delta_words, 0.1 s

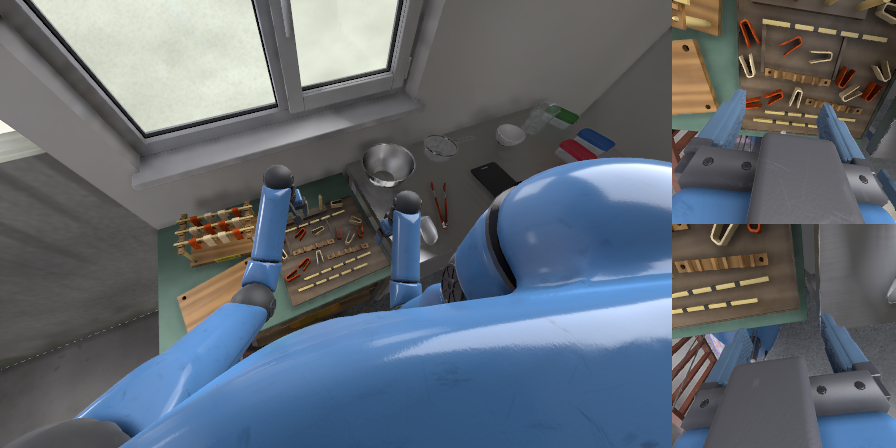R 196 745 382, -3 100 4, 91 1 41, 83. L -158 676 429, -2 99 11, 94 -1 34, 86. Base. Camera 955, 0 86 51, 100 0 0

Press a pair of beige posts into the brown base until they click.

R left 44 up 7 away 29 tipaway 3 ccw 1 tipleft 2 close 40 L left 39 down 7 away 35 tipaway 8 cw 4 tipleft 2 close 40 B500500500
